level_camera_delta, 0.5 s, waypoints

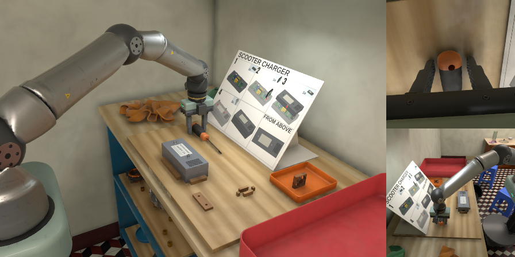R 16 563 1102, 0 100 0, 89 0 45, 48. Camera 1391, 0 45 89, 100 -1 0

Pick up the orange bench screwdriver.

R500486498507500503481
